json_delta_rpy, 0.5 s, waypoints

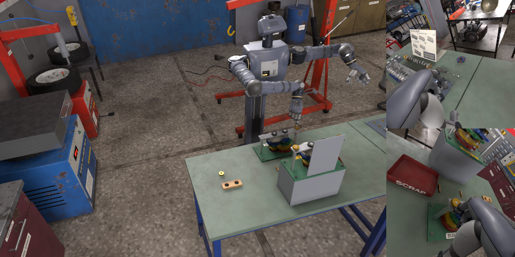R 463 66 165, 0 0 -100, 90 -43 0, 68, tips 15 -12 123, 14 98 126, 7 43 74, -10 40 66, -21 39 59. L 463 421 356, 28 -20 -94, -57 -82 1, 30, tips 16 -16 107, 16 -78 108, 6 -43 74, -10 -40 66, -22 -39 59. Base. Camera 1788 -724 1230, -80 7 -60, 15 98 -9

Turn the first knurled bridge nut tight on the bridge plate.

{"right": {"position": {"x": 24.7, "y": 6.2, "z": -2.6}, "rotation": {"roll": 0.0, "pitch": 0.0, "yaw": 0.1}, "grip": 0.73, "thumb": {"thumb_x": 0.1, "thumb_y": -0.1, "thumb_z": 0.0}, "index": {"index_x": 1.5, "index_y": 8.5, "index_z": -3.1}, "middle": {"middle_x": 0.0, "middle_y": 0.0, "middle_z": 0.1}, "ring": {"ring_x": 0.0, "ring_y": 0.0, "ring_z": 0.1}, "little": {"little_x": 0.2, "little_y": 0.0, "little_z": 0.0}}, "left": {"position": {"x": 0.9, "y": -1.7, "z": 0.6}, "thumb": {"thumb_x": -0.2, "thumb_y": 0.4, "thumb_z": -0.2}, "index": {"index_x": 0.2, "index_y": -0.7, "index_z": 0.0}, "middle": {"middle_x": 0.0, "middle_y": 0.0, "middle_z": 0.1}, "ring": {"ring_x": 0.0, "ring_y": 0.0, "ring_z": 0.2}, "little": {"little_x": 0.2, "little_y": 0.0, "little_z": 0.0}}}
